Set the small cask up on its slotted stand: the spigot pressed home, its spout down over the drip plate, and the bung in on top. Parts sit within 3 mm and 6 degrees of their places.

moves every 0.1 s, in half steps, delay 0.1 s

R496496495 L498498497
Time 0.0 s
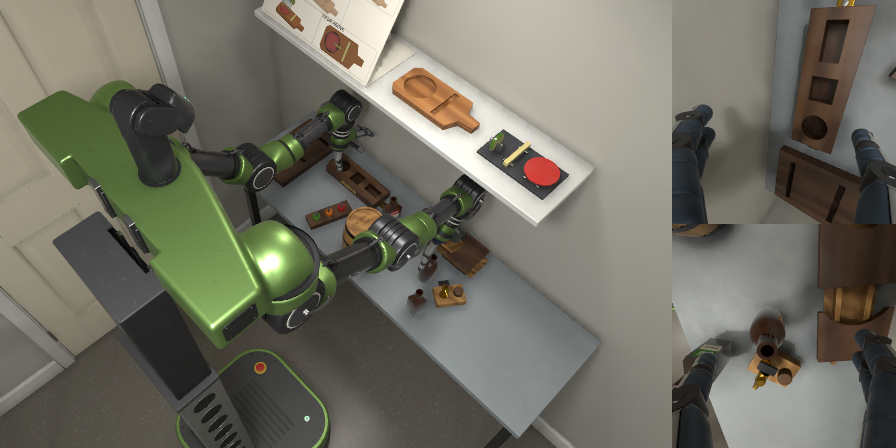C557 R571869467500600500572500569126t500425646i512574647m488574647e526783422 L511863558534588533437548439126t500575645i512426647m488426647e440800490

hold
hold
L499498498
hold
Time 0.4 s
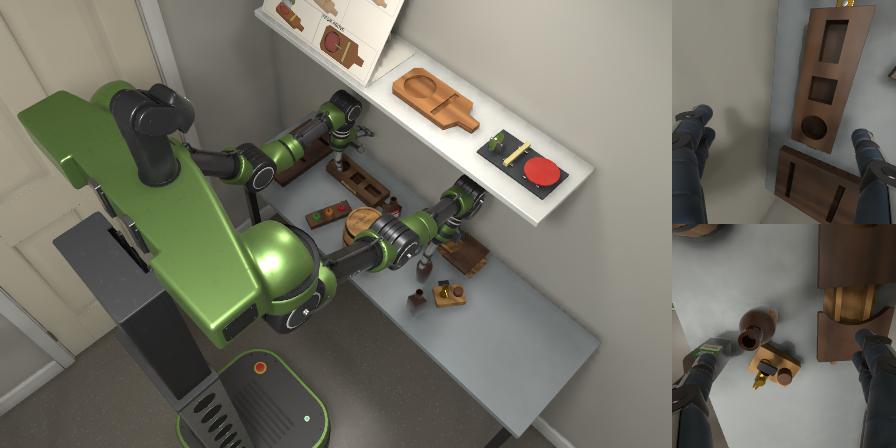C557 R571869467500600500572500569126t500425646i512574647m488574647e526782422 L511863558534588533437548439126t500575645i512426647m488426647e440800490

R496496495502498499500t500506500i500494500m500494500
R501498494503492498500t500512500i500488500m500488500
R507500492506484495500t500511500i500489500m500489500
R517500492510474493500t500511499i500490499m500490499
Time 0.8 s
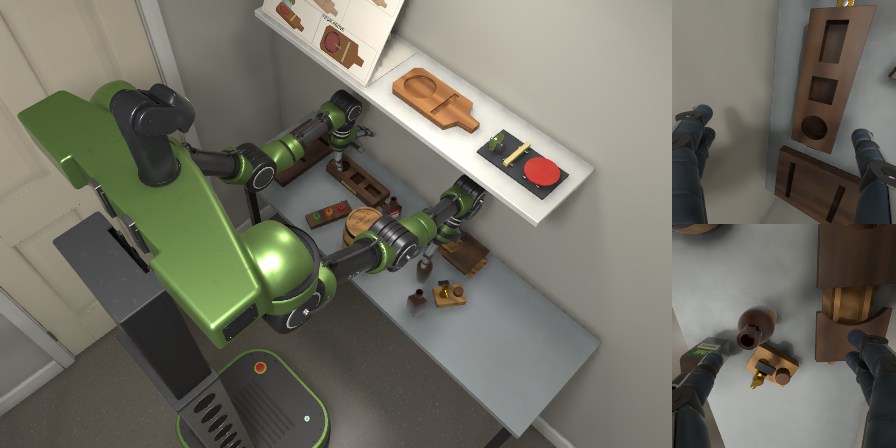C557 R572869467501600501570499571114t500434646i512565647m488565647e526783422 L511863558534588533436548439126t500575645i512426647m488426647e440800490

R524500492511464492500t500511499i500489499m500489499
R531502494513454490500t500511500i500489500m500489500
R535502493513444488500t500512500i500488500m500488500
R536500491512438489500t500513500i500487500m500487500
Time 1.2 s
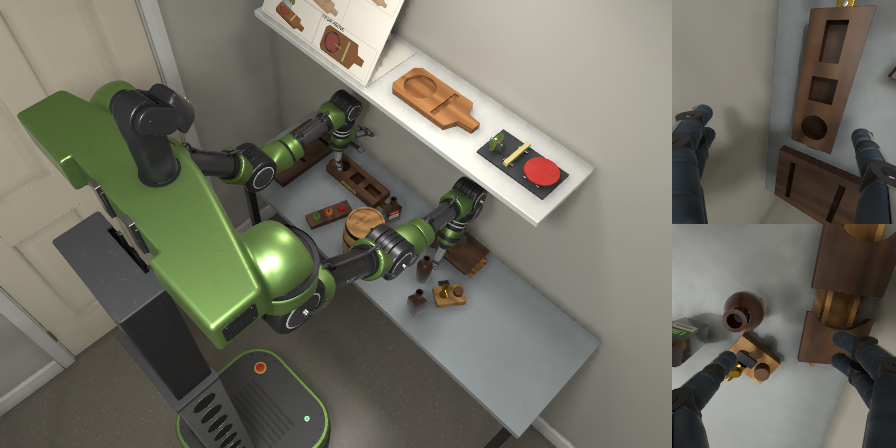C557 R577870467504600509552490585088t500447645i512552647m488552647e524788419 L511863558534588533437548439126t500575645i512426647m488426647e440800490

R532498489508436491500t500512500i500488500m500488500
R527496487506436491500t500512500i500488500m500488500
R523494485502434493500t500512500i500488500m500488500
R518492481500434493500t500512500i500488500m500488500
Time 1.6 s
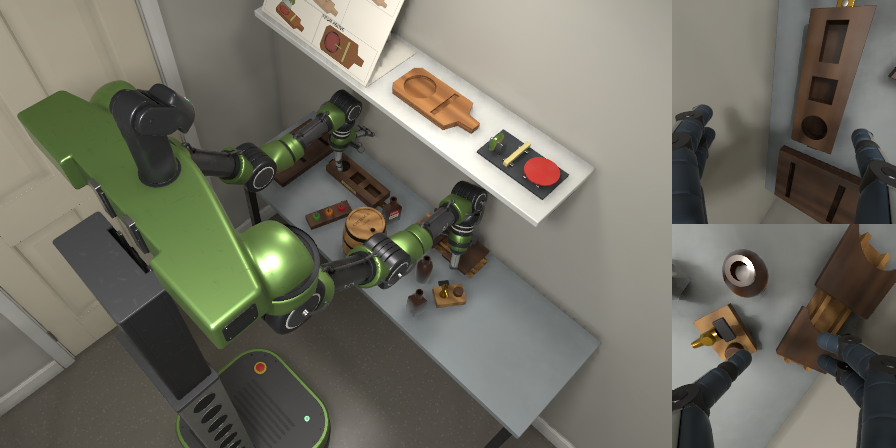C557 R583870466505599516515483597058t500462646i512537647m488537647e522793415 L511863558534588533436548439126t500575645i512426647m488426647e440800490

R514488479498434494500t500501500i500499500m500499500
R509488476495434496500t500510498i500492499m500492499
R505486476494434499500t500505500i500495500m500495500
R499486476494434499500i500495500m500495500
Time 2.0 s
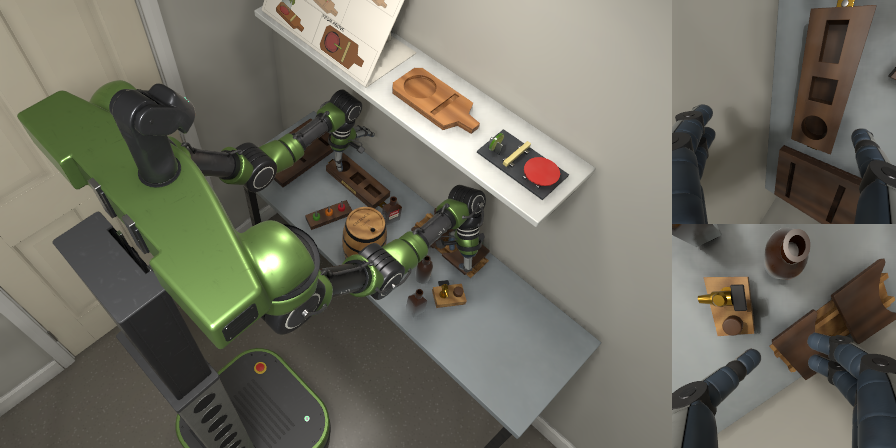C557 R586868462500599515474485596040t500472645i512529646m488529646e519798412 L511863558534588533436548439126t500575645i512426647m488426647e440800490

R492488476496434501500t500506499i500495499m500495499
R485488477496434501500t500500501i500499500m500499500
R480488477497434502500t500499500
R475490477500434503500
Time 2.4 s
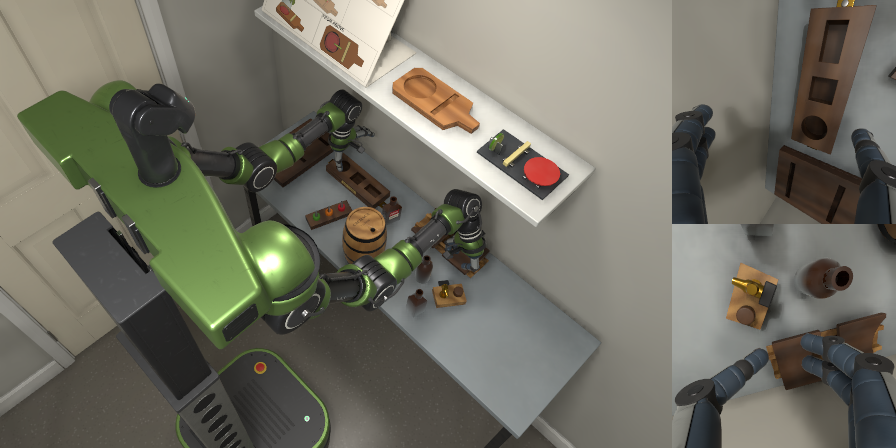C557 R585866458494599511439487578032t500476645i512524646m488524646e514804407 L511863558534588533436548439126t500575645i512426647m488426647e440800490

R472492476500434503500
R472496473500434500500
R474498469500434497500
R476502465500434493500
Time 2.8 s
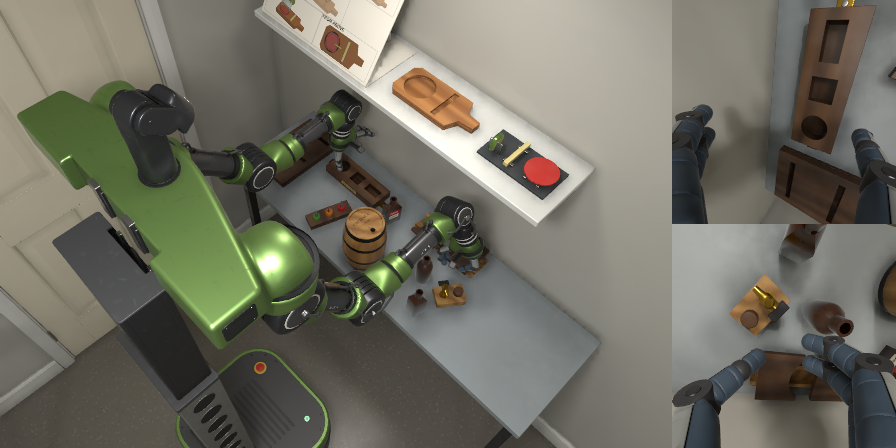C557 R580865454489599507413487547034t500474645i512525646m488525646e508810400 L511863558534588533436548439126t500575645i512426647m488426647e440800490

R481502462498434491500
R483504461498436487500
R488506461496440485500
R491512464495450484500
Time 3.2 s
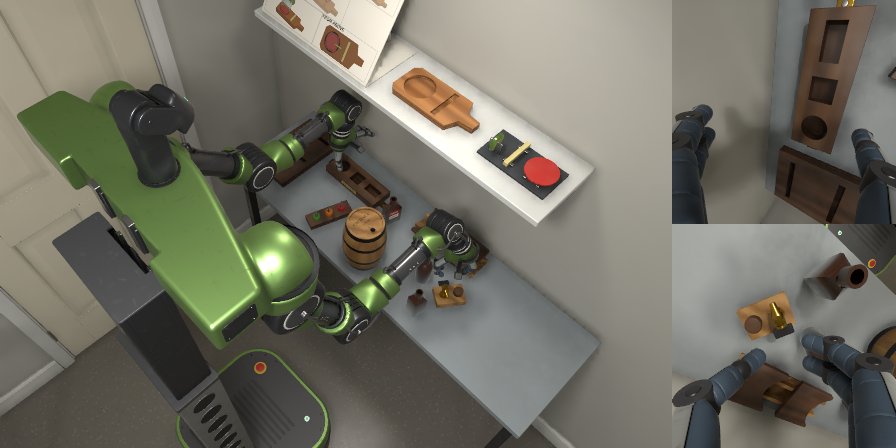C557 R578866448492600503401491514034t500474645i512525646m488525646e500817392 L511863558534588533436548439126t500575645i512426647m488426647e440800490

R495518474498462487500
R495524484498478491500
R497524492
hold
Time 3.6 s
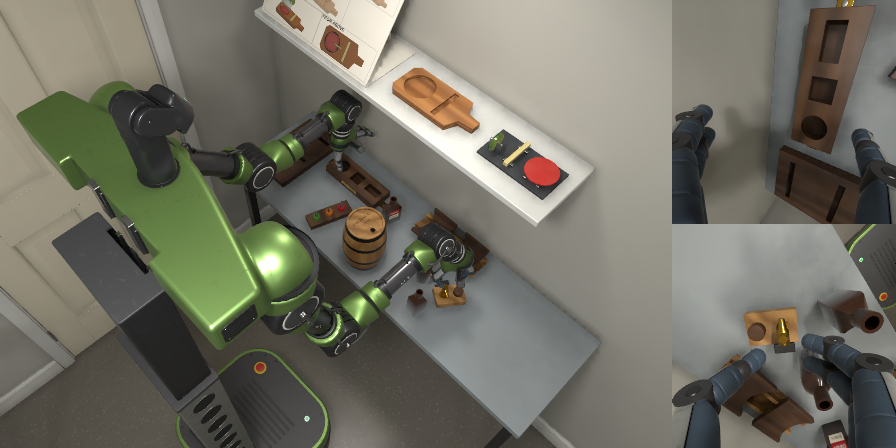C557 R577869443500600500401500488034t500474645i512525646m488525646e493820386 L511863558534588533437548439126t500575645i512426647m488426647e440800490

R499506498
hold
hold
hold
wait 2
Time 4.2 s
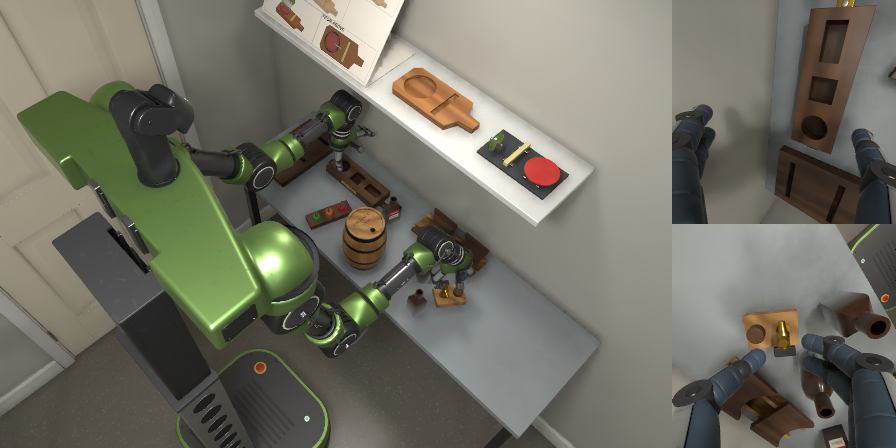C557 R577871443500600500401500488034t500474645i512525646m488525646e493820385 L511863558534588533437548439126t500575645i512426647m488426647e440800490

R497496500
hold
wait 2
R499514498
R500530500
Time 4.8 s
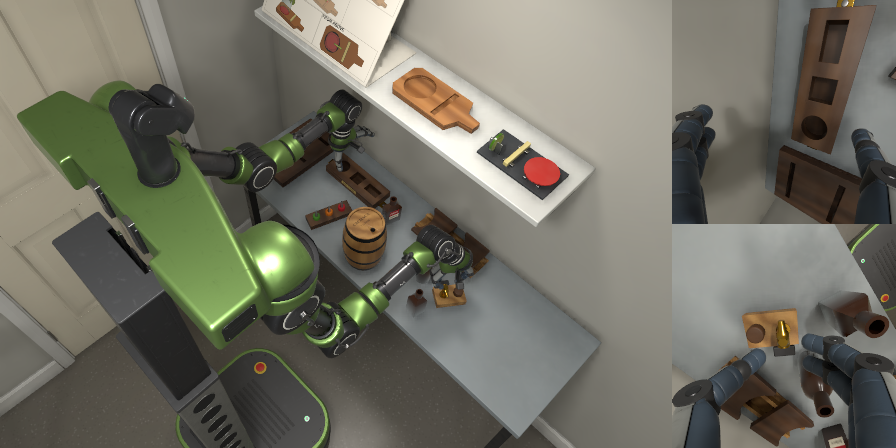C557 R576871443500600500401500488034t500474645i512525646m488525646e493820385 L511863558534588533436548439126t500575645i512426647m488426647e440800490

R500544500
R498548501
R498548501503502500500
R497546500
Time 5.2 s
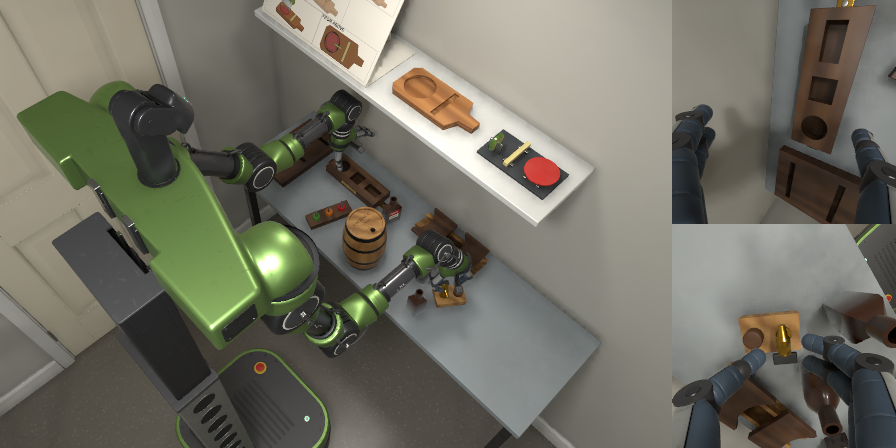C557 R577877443500600500401500488034t500474645i512525646m488525646e493820385 L511863558534588533436548439126t500575645i512426647m488426647e440800490

R499540498
R499534498500500500500
R499520498
hold
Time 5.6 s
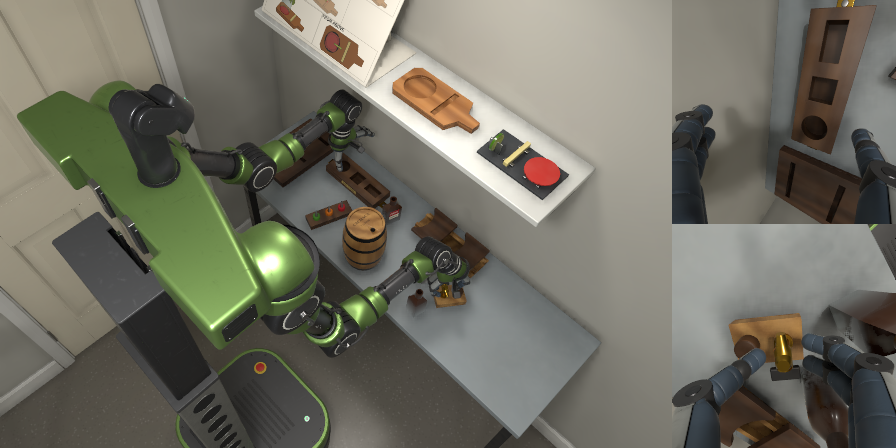C557 R577884444500600501401500488034t500474645i512525646m488525646e493820385 L511863558534588533437548439126t500575645i512426647m488426647e440800490

hold
Rt500503500i500496500m500496500
Rt500504500
Rt500504500i500496500m500495500
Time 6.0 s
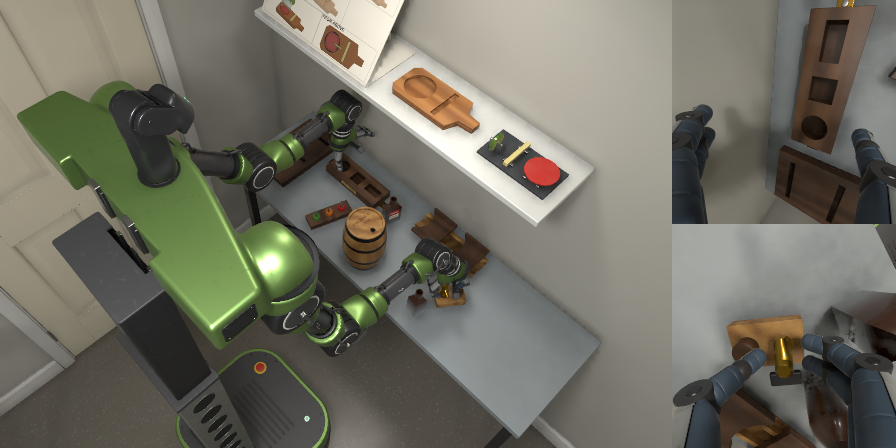C557 R577886444500600500401500488031t500475645i512523646m488523646e493820386 L511863558534588533436548439126t500575645i512426647m488426647e440800490

Rt500504500i500496500m500496500
Rt500504500i500496500m500496500
Rt500504500i500496500m500496500
Rt500504500i500496500m500496500
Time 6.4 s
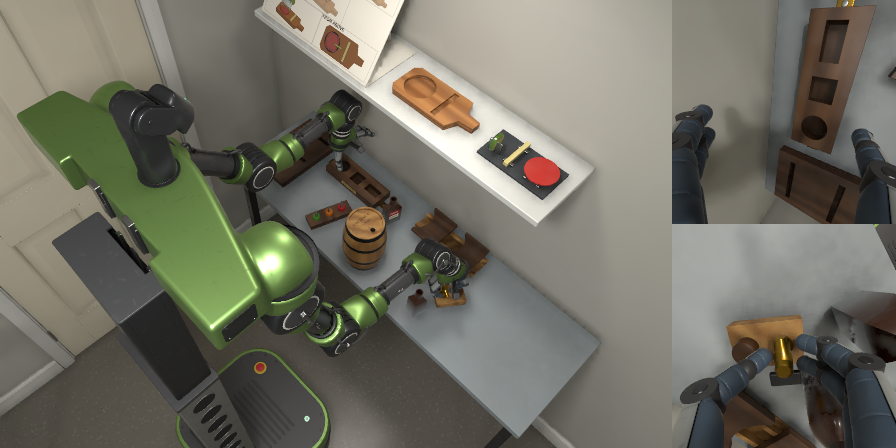C557 R577886444500600500401500488021t500480645i512519646m488518646e493820386 L511863558534588533436548439126t500575645i512426647m488426647e440800490

Rt500504500i500496500m500496500
Rt500504500i500496500m500495500
Rt500499500i500496500m500500501
Ri500495500m500501500
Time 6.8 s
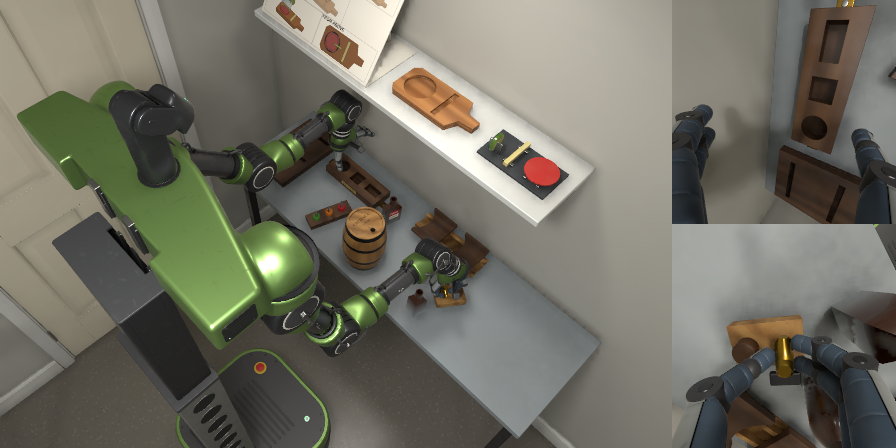C557 R577886444500600500401500488015t500483646i512515647m488515647e493820386 L511863558534588533436548439126t500575645i512426647m488426647e440800490

Rt500506498i500496499m500495498
Rt500519492i500490495m500486494
Rt500523490i500487494m500483493
Rt500520491i500486494
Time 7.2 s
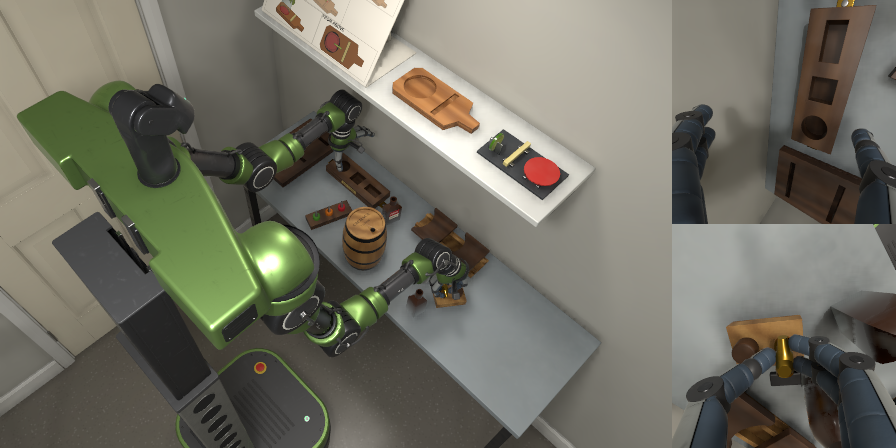C557 R577886444500600500401500488012t500485645i512513646m488514646e493820386 L511863558534588533436548439126t500575645i512426647m488426647e440800490

hold
Ri500485493m500483493
Rt500519491
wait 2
R499496498
R499484498
R497468500
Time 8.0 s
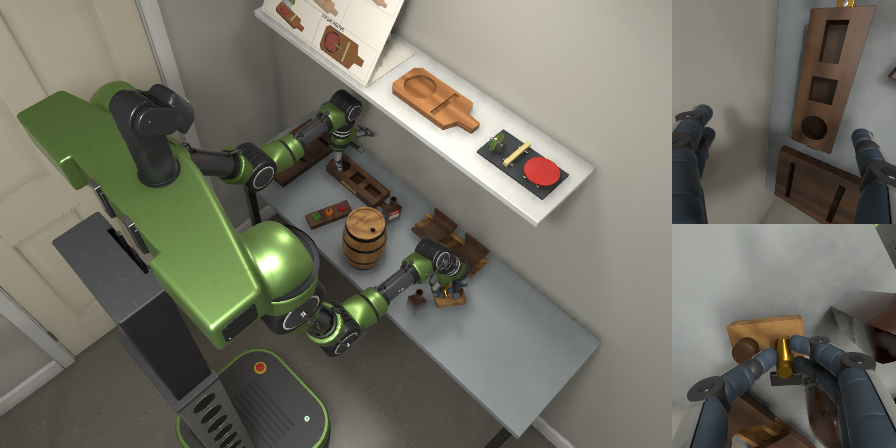C557 R577886444500600500401500488011t500486644i512513646m488514646e493820386 L511863558534588533436548439126t500575645i512426647m488426647e440800490

R494440499497498502500
R487416502492494503500
R466398518489486506500t500523489i500482492m500480492
R443392538487476510500t500525487i500480491m500478490
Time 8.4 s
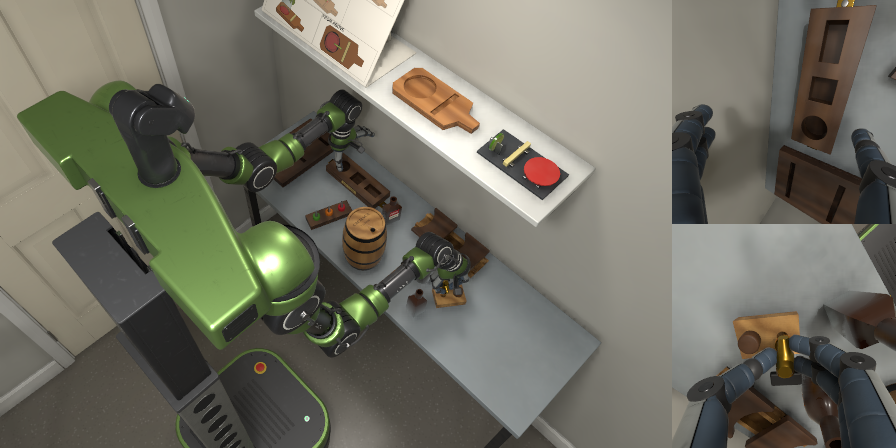C557 R576878444499600499401499487011t500486644i512513646m488514646e493820386 L511863558534588533436548439126t500575645i512426647m488426647e440800490

R422394557492470509500t500526486i500479490m500477490
R414400568496468505500
R405408573501466502500
R402412572506466501500
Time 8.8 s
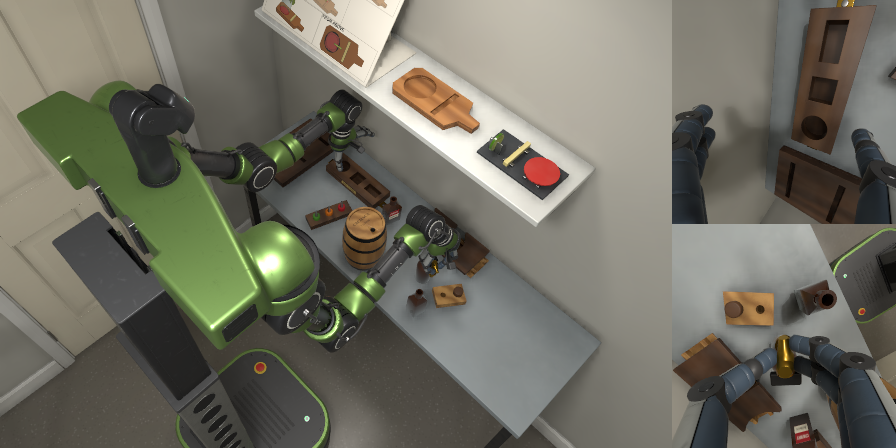C557 R565859452496600493404494472010t500486644i512513646m488514646e492820389 L511863558534588533436548439126t500575645i512426647m488426647e440800490

R394416568507464500500
R391420565507464500500
R386426562509460498500
R388434560510458500500
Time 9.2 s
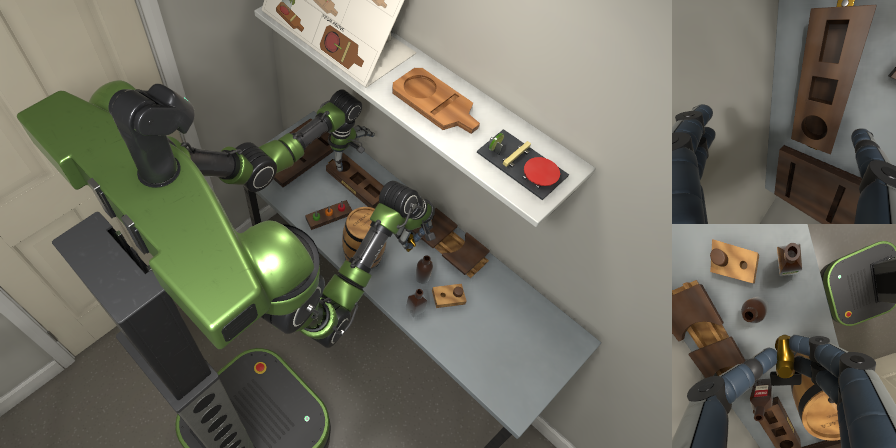C557 R547845464498600496412496452010t500486644i512513646m488514646e487820391 L511863558534588533437548439126t500575645i512426647m488426647e440800490

R394452556510458500500
R409472552508462501500
R440496533506474501500
R471514517
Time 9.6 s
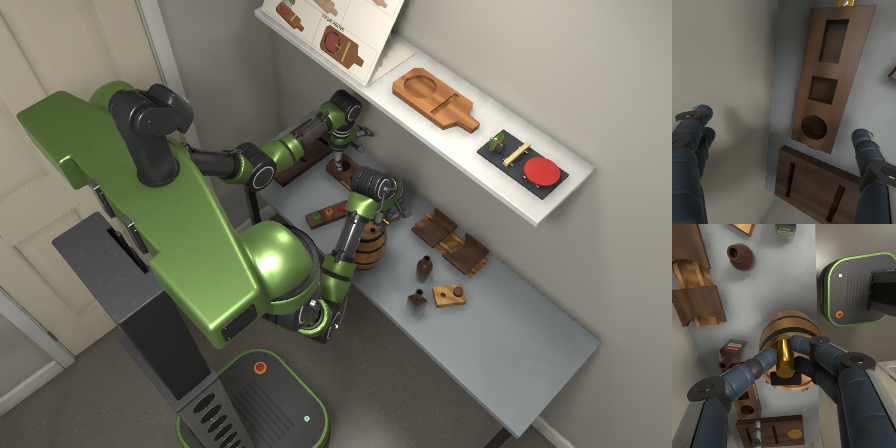C557 R528835475500600501427500432010t500486644i512513646m488514646e483820393 L511863558534588533437548439126t500575645i512426647m488426647e440800490

R491516502
hold
R499500498
hold
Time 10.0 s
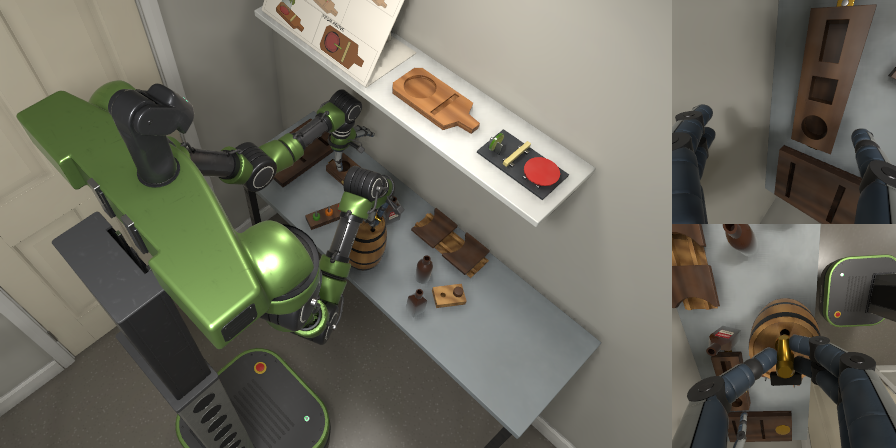C557 R524838477499600502431501428010t500486644i512513646m488514646e482821392 L511863558534588533437548439126t500575645i512426647m488426647e441800490

R499498498
hold
R499502498502502499500
R499508498502504499500
R497512500
